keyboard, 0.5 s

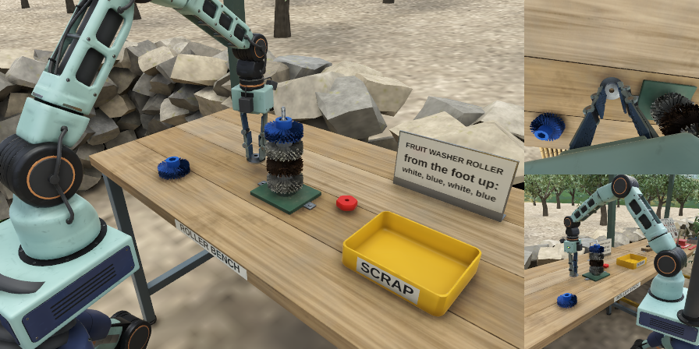R -40 457 978, -1 100 0, 91 0 -41, 27. Base. Camera 523, -2 48 88, 100 5 0

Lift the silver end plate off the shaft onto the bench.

> d1 f30 x11
